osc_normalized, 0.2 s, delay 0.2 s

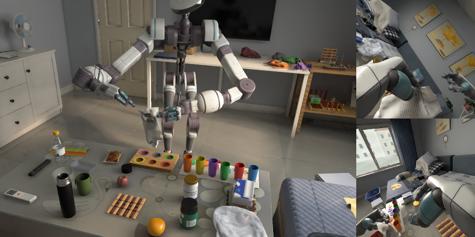R 856 -323 470, -30 67 -68, 85 51 14, 27, tips 22 25 153, 22 91 155, 9 54 93. L 745 -172 351, 42 -91 0, -91 -42 -2, 0, tips 18 -48 153, 25 -65 155, 9 -56 79. Camera 2145 -167 967, -91 7 -41, 6 100 3

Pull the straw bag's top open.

[-0.110, -0.096, -0.061, 0.178, 0.086, -0.123, 0.54, 0.000, 0.000, 0.000, 0.000, 0.000, 0.000, 0.000, 0.000, 0.000, -0.053, 0.020, 0.019, -0.003, -0.004, -0.212, 1.00, 0.000, 0.000, 0.000, 0.000, 0.000, 0.000, 0.000, 0.000, 0.000]
